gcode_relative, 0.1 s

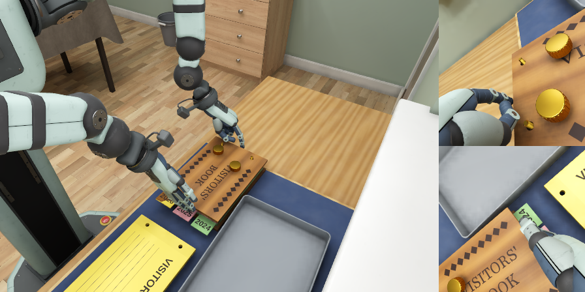R 435 182 122, 20 91 -35, 31 -40 -86, 25, tips 47 87 62, 22 121 81, 3 129 85, -15 121 82. L 395 360 48, 0 -10 -100, -89 -46 5, 0, tips 27 -66 80, 24 -93 102, 4 -34 54, -8 -31 49. Base. Camera 717 -154 595, -40 61 -68, 84 55 1

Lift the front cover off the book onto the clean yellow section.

T1 G91 G1 X-0.1 Y3.6 Z0.5 A0.0 B0.0 C0.0 S25.6
T2 G91 G1 X-0.6 Y-4.0 Z0.4
